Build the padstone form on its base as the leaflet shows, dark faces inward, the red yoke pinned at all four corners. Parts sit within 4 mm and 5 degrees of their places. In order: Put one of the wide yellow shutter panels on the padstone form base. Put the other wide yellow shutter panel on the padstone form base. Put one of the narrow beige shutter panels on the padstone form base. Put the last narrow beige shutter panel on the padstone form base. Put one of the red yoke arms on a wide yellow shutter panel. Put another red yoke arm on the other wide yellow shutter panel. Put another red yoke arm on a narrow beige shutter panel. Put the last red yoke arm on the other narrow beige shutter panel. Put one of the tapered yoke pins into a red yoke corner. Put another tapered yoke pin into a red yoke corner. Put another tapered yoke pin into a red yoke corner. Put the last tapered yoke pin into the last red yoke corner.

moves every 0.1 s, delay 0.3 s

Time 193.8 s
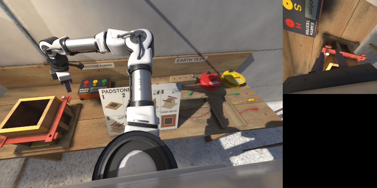C553 R403612341479597485562502422036e504546333

R568507520505497495500e549498483
R568508520504497495500e545498481
R568508520504497495500e544498478
R567508520504498496500e542499476
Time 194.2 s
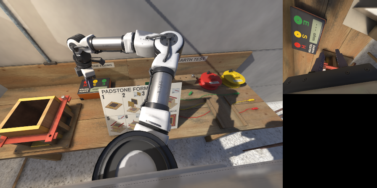C553 R431613349484598492565504425036e527547329

R567507520505498496500e540500474
R567507519505497495500
R568507519505497495500
R568507520504497495500
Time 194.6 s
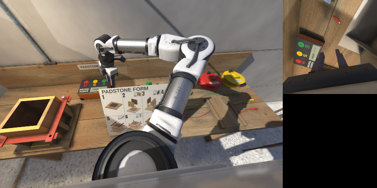C553 R459616357490599497569505427036e545546320

R568507520504497495500
R567507520504497495500
R567507519505498496500
R568506519505498496500
